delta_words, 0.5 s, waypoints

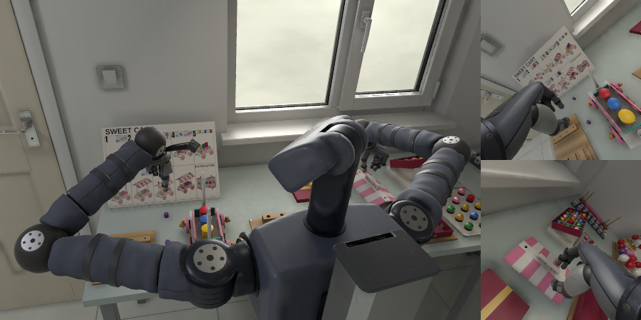R 523 747 1161, 0 100 -1, 91 0 41, 28, tips 15 25 124, 24 68 125, 6 69 125, -9 40 67, -21 39 60. L -201 605 838, 0 100 0, 13 0 -99, 10, tips 15 -29 124, 15 -65 125, 7 -43 75, -10 -40 66, -22 -39 60. Base. Camera 868, 1 53 85, 100 -2 0

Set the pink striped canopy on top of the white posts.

R right 37 down 36 away 24 tipaway 1 cw 9 close 1t500500500m500500500r500500500l500500500 L right 0 open 1t500501500i500500500m500500500r500500500l500500500 B500500500
